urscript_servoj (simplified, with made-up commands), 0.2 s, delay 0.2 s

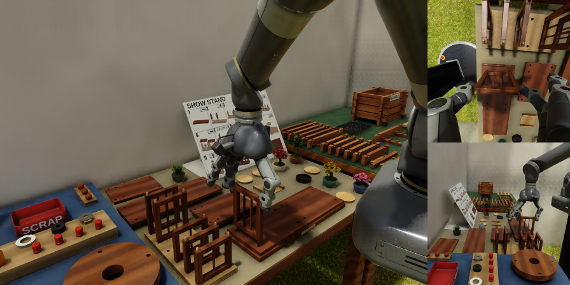R joints -82 47 -85 135 40 68 -48, 415 73 152, -1 0 -100, 98 -22 -1, 86, tips 0 -58 176, 30 105 172, 0 51 178, -30 95 176. Torso joints 732. Base. Camera 61 625 524, 60 -72 -35, -78 -63 -3
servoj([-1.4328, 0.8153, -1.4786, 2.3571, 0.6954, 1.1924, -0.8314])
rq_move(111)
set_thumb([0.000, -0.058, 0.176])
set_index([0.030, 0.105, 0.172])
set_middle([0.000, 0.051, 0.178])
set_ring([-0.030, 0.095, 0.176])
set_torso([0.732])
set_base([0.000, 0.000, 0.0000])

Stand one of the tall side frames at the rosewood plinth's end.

servoj([-1.4087, 0.8281, -1.4346, 2.3645, 0.7453, 1.1630, -0.8458])
rq_move(136)
set_thumb([0.000, -0.044, 0.175])
set_index([0.030, 0.101, 0.174])
set_middle([0.000, 0.030, 0.175])
